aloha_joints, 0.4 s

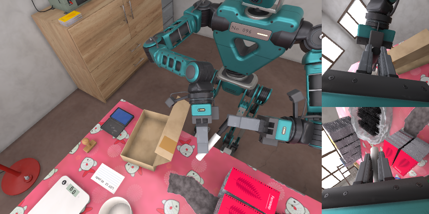R joints 85 14 -69 83 -126 65 132, 613 57 297, 65 44 -62, -59 -23 -78, 16. L joints 41 27 -12 101 -80 61 -89, 527 94 352, 33 -94 0, -60 -21 -77, 17. Torso joints 187. Camera 833 108 778, -46 -38 -80, -55 83 -8
[0.715, 0.476, -0.214, 1.757, -1.398, 1.067, -1.561, 0.18, 1.475, 0.247, -1.199, 1.449, -2.195, 1.136, 2.301, 0.17, 0.187]

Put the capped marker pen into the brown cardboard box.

[0.729, 0.454, -0.234, 1.702, -1.407, 1.064, -1.601, 0.00, 1.477, 0.247, -1.196, 1.455, -2.193, 1.138, 2.303, 0.00, 0.187]
